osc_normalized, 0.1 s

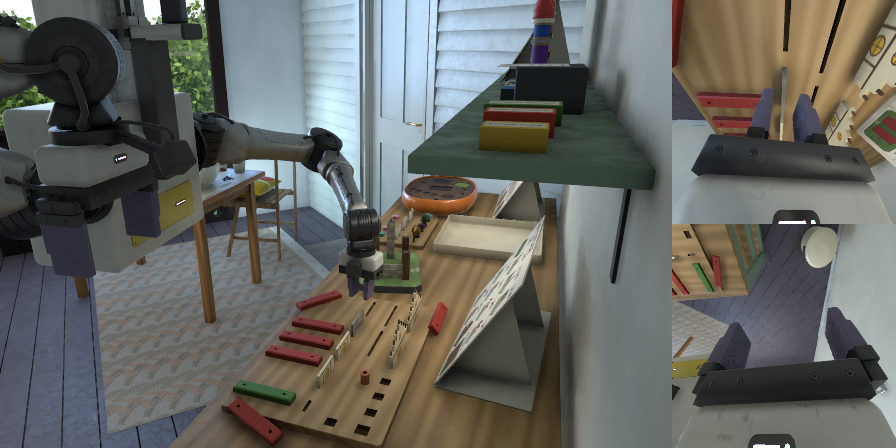R 312 -413 501, 0 0 -100, 0 -100 0, 94. L 403 298 104, 0 0 -100, 97 -23 0, 28. Base. Camera 664 -821 690, -26 91 -34, 96 27 -2

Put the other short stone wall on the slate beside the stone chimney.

[0.000, 0.000, 0.000, 0.000, 0.000, 0.000, -1.00, -0.004, -0.061, -0.041, 0.001, -0.002, 0.065, 0.41, 0.000, 0.000, 0.000]
